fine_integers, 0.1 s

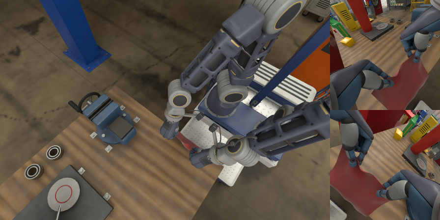R 508 -203 991, -26 15 -95, 97 1 -26, 0, tips 12 32 106, 14 44 106, 5 37 53, -9 36 47. L 515 -107 991, -34 -40 -85, -94 23 26, 0, tips 12 -32 106, 14 -43 106, 5 -38 53, -8 -36 47. Camera 723 -105 1664, -37 -26 -89, -62 78 3
50806,-20345,99111,-20211,-20083,1187,0,1224,3175,10564,1380,4392,10560,518,3747,5277,-853,3591,4680,51515,-10711,99136,16689,-19866,1259,0,1219,-3208,10579,1400,-4336,10555,526,-3769,5298,-840,-3627,4657

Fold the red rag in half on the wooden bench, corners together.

54412,-20637,98390,-20609,-20595,354,0,1296,4473,10072,1549,3186,10120,518,3748,5267,-851,3572,4695,55113,-10948,98349,16803,-20379,2090,0,1309,-4674,10110,1571,-3110,10100,527,-3747,5319,-836,-3561,4701
